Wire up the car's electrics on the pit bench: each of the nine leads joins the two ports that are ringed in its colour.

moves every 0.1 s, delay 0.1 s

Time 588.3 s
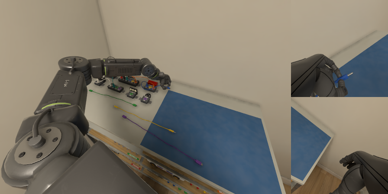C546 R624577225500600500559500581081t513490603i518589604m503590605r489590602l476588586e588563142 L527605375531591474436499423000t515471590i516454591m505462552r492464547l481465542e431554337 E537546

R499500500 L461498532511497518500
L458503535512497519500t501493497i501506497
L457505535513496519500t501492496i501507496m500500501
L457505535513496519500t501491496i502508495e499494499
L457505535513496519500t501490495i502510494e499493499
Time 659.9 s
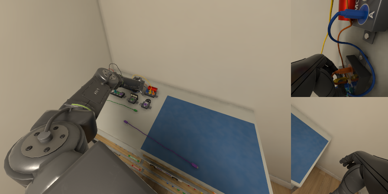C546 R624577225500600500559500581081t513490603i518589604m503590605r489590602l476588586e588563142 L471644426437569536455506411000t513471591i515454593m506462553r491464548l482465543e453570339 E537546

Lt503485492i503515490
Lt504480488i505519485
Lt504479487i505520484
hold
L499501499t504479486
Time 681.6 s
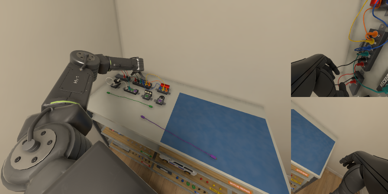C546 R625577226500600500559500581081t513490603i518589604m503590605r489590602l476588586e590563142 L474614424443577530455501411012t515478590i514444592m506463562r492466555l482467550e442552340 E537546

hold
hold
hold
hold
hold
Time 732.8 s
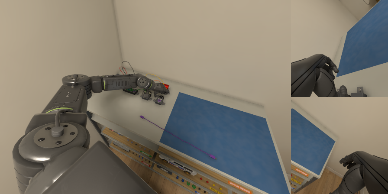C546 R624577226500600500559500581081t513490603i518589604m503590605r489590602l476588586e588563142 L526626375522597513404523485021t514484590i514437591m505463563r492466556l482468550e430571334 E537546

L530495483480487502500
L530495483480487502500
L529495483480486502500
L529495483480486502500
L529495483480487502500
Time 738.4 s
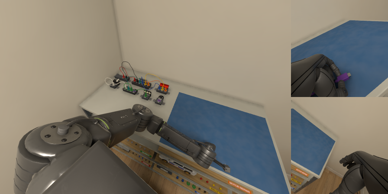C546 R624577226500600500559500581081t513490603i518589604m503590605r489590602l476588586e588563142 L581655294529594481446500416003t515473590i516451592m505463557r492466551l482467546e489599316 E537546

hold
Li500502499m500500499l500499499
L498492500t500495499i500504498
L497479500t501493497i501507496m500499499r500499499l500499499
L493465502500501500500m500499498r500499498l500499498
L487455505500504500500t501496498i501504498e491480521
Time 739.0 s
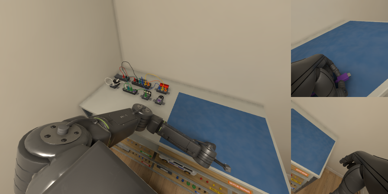C546 R624578226500600500559500581081t513490603i518589604m503590605r489590602l476588586e588563142 L581652294529594481446500416003t515473590i515451592m505463556r492465550l482466545e488598318 E537546

L480449508500507500500t500495498i501505497m500500498r499499498e484474528
L474445510500509500500t500494498i501506497l500500499e478470531
L469443512500511500500t500493497i501507496e473468531
L467442513500511500500t501492497i502508496r500500499e469464531
L466441514500512500500t501491496i502509495e469453531
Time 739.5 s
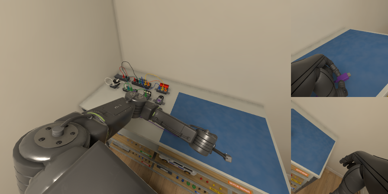C546 R624577226500600500559500581081t513490603i518589604m503590605r489590602l476588586e588563142 L572630298527594479437500422003t515473590i515451592m505463553r491464548l482465543e479585331 E537546

L466440514500512501500e468449528
L466440513500512501500t501490495i501510494e466451523
L466441513500512501500e463456518
L466441513499512500500e459458514
L466441513499512500500
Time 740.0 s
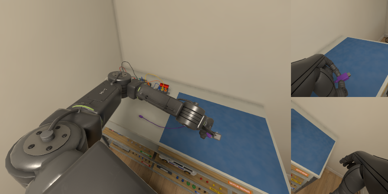C546 R624578226500600500559500581081t513490603i518589604m503590605r489590602l476588586e588563142 L558605303523594475425500434003t515473590i515451592m505463553r491464547l482465543e464566340 E537546

L466440514499511500500
L466440513500511500500
L466440513500512500500
L467440513500512500500
L469441513500512500500
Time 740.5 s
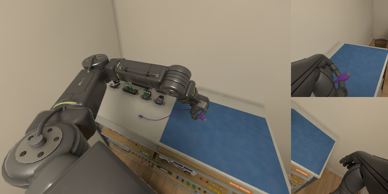C546 R624577226500600500559500581081t513490603i518589604m503590605r489590602l476588586e588563142 L544580309518594471415500447003t515473590i515451592m505463553r491464547l482465543e447552341 E537546

L472443511500512500500
L478447508499512500500
L486451505499512500500e492480497
L492455503499512500500e499476497
L497458501500511500500e503473497
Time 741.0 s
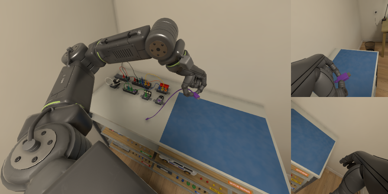C546 R624577226500600500559500581081t513490603i518589604m503590605r489590602l476588586e588563142 L535556313513594468407500464003t515473590i515451592m505463553r491464547l482465543e440543339 E537546

L498465500500510500500e504477497
L498475500501508501500t500493497i501508496m500499499e504483498
L497492502502503501500t500495499i501505498e500490498
L496511503503497502500e496496498
L494527506503491503500t500495498m500500501
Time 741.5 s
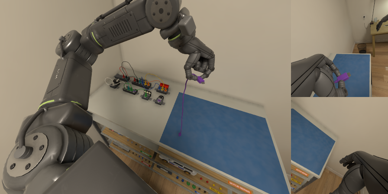C546 R624578226500600500559500581081t513490603i518589604m503590605r489590602l476588586e588563142 L534548314508595469404499472004t515473591i515451592m505462552r491464547l482465543e440536338 E537546

L491536511504488503500
L491532511504489503500
L493520508
Lt501494498i501507497
L498502500t501496498i501506497
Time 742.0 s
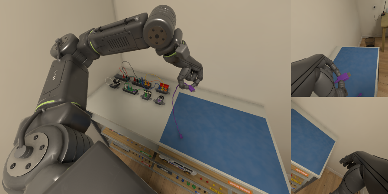C546 R624577226500600500559500581081t513490603i518589604m503590605r489590602l476588586e588563142 L532559317509596474408497460004t514473590i515451592m505462553r491464547l482465543e436539338 E537546

hold
Lt501495498
Li501505497
hold
L497501502500499500500
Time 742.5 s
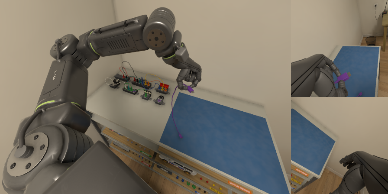C546 R624577226500600500559500581081t513490603i518589604m503590605r489590602l476588586e588563142 L532560317508596474408497460004t515473591i516452592m505462553r491464547l482465543e436539338 E537546

L490512514501496501500
L481523527503492502500
L473532539504489503500
L469534545505487503500
L468535548505487503500t501494498i501506497
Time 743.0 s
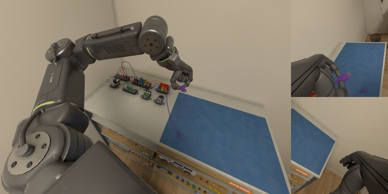C546 R624577226500600500559500581081t513490603i518589604m503590605r489590602l476588586e588563142 L525569329508597478414496450004t515473591i516452592m505462553r491464547l482465543e427544335 E537546

L468535548505487503500t501493497i501507496
L468535548505487504500t501492496i501508495m500500499
L468534548505487504500t501491496i502509495
L468534548505487504500t501490495i502510494
L468535547506487504500t501489495
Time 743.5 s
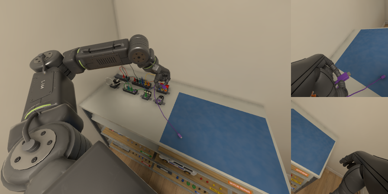C546 R624577226500600500559500581081t513490603i518589604m503590605r489590602l476588586e588563142 L512584350507599486425496434004t515473590i516452592m505462553r491464547l482465543e416550330 E537546

L468535546508488507500e488505493
L468535545510490511500e494504497
L468535544512492514500e498503501
L468536543514494517500
L469536542515494518500
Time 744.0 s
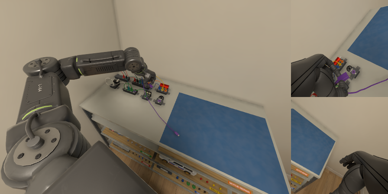C546 R624578226500600500559500581081t513490603i518589604m503590605r489590602l476588586e588563142 L499598368495600498435495424004t515473591i515452592m505462552r491464547l482465543e414553328 E537546

L469536542515495518500
L469536542515495518500
L468536542515495518500
L468536542515494519500
L469537542515494519500
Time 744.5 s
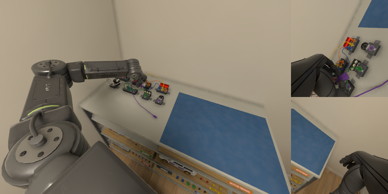C546 R624577226500600500559500581081t513490603i518589604m503590605r489590602l476588586e588563142 L485613387469594517442495419004t515473591i515452592m505462552r491464547l482465543e417557330 E537546

L469537543515494519500
L470537542515495518500e524514511
L473537540515495517500
L478536536514496516500
L487534530510497511500
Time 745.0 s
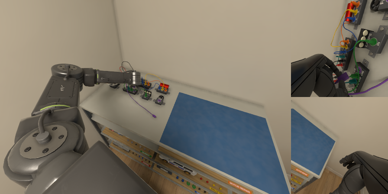C546 R624577226500600500559500581081t513490603i518589604m503590605r489590602l476588586e588563142 L471629405444577530450498413004t515473591i515452592m505462552r491464547l482465543e427563335 E537546

L495531524
L502526520
L505520516
L506512510
hold
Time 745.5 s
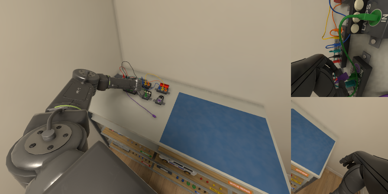C546 R624577225500600500559500581081t513490603i518589604m503590605r489590602l476588586e588563142 L469641415438571534452500412004t515473591i515452592m505462552r491464547l482465543e437570337 E537546

L502501501t500491496i502509495
Lt500494498i501506497
Lt500495498i501505497
Li500505497
Lm500500501
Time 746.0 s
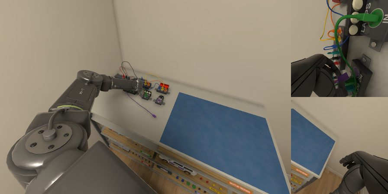C546 R624577225500600500559500581081t513490603i518589604m503590605r489590602l476588586e588563142 L470641416438571534452500412004t515473591i516452592m505462552r491464547l482465543e438570337 E537546

hold
hold
hold
hold
hold
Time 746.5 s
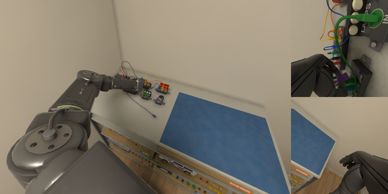C546 R624577225500600500559500581081t513490603i518589604m503590605r489590602l476588586e588563142 L470641416438571534452500412004t515473591i515451592m505462553r491464547l482465543e438570337 E537546

hold
hold
hold
hold
hold
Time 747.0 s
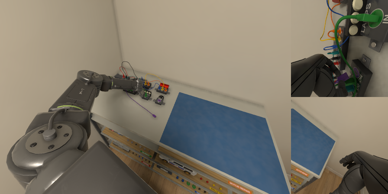C546 R624577225500600500559500581081t513490603i518589604m503590605r489590602l476588586e588563142 L470641416438571534452500412004t515473591i515451592m505462553r491464547l482465543e438570337 E537546

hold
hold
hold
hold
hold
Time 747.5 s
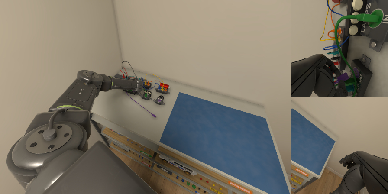C546 R624577225500600500559500581081t513490603i518589604m503590605r489590602l476588586e588563142 L470641416438571534452500412004t515473591i515451592m505462553r491464547l482465543e438570337 E537546

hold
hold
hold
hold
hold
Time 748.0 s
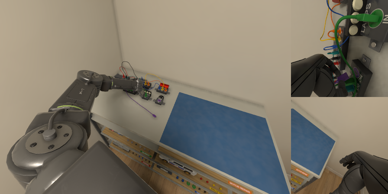C546 R624577225500600500559500581081t513490603i518589604m503590605r489590602l476588586e588563142 L470641416438571534452500412004t515473591i515451592m505462553r491464547l482465543e438570337 E537546

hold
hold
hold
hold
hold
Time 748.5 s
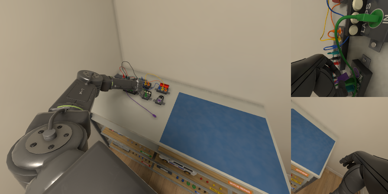C546 R624577225500600500559500581081t513490603i518589604m503590605r489590602l476588586e588563142 L470641416438571534452500412004t515473591i515451592m505462553r491464547l482465543e438570337 E537546

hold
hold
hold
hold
L504500503
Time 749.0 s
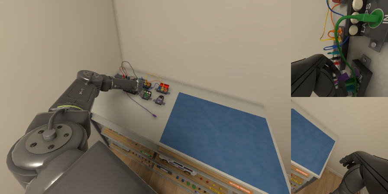C546 R624577225500600500559500581081t513490603i518589604m503590605r489590602l476588586e588563142 L470641416438571534452500412004t515473591i515451592m505462553r491464547l482465543e438570337 E537546

L508501506
L510504506
L509506504
L506507500
L502506498
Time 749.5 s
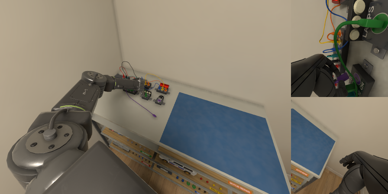C546 R624577225500600500559500581081t513490603i518589604m503590605r489590602l476588586e588563142 L473643418438571534452500412004t515473591i515451592m505462553r491464547l482465543e443572337 E537546

L499504494
L496502491
L494500490
L492500491
L492500496
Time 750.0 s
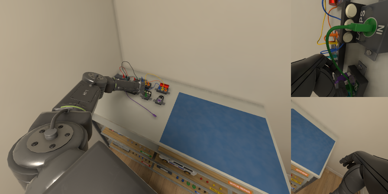C546 R624577225500600500559500581081t513490603i518589604m503590605r489590602l476588586e588563142 L472644415438571534452500412004t515473591i515451592m505462553r491464547l482465543e440572337 E537546

L493500500
hold
L496499501
hold
hold
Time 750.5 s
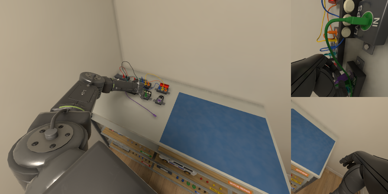C546 R624577225500600500559500581081t513490603i518589604m503590605r489590602l476588586e588563142 L470644415438571534452500412004t515473591i515451592m505462553r491464547l482465543e439572337 E537546

hold
hold
hold
hold
hold
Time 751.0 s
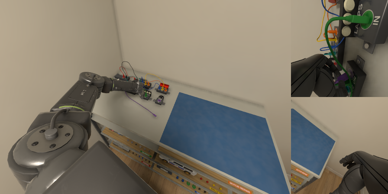C546 R624577225500600500559500581081t513490603i518589604m503590605r489590602l476588586e588563142 L470644415438571534452500412004t515473591i515451592m505462553r491464547l482465543e439572337 E537546

hold
hold
hold
hold
hold
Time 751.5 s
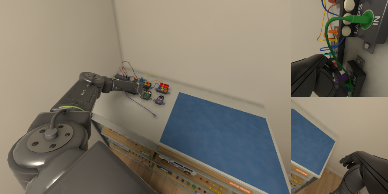C546 R624577225500600500559500581081t513490603i518589604m503590605r489590602l476588586e588563142 L470644415438571534452500412004t515473591i515451592m505462553r491464547l482465543e439572337 E537546

hold
hold
hold
hold
hold
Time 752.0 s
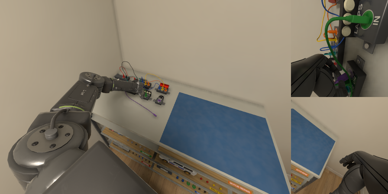C546 R624577225500600500559500581081t513490603i518589604m503590605r489590602l476588586e588563142 L470644415438571534452500412004t515473591i515451592m505462553r491464547l482465543e439572337 E537546

hold
L498500501501500499500t500496498r500500501
L497501502503500498500i501504498m500501501l500500501
L497502501t500497499e501500500
L499502499502500499500m500501502r500501501l501501502
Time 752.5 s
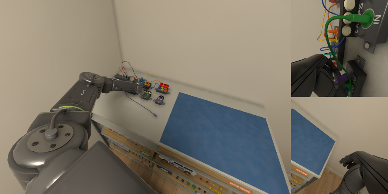C546 R624577225500600500559500581081t513490603i518589604m503590605r489590602l476588586e588563142 L470645416439571536452503412004t515473590i515452592m505463554r491464548l481465544e439573337 E537546

L501502498r500501502
L502501498t500497499m500500502
L503500497i500503498l500500501
L504500497i500504498
L505499496t501496499i501504498
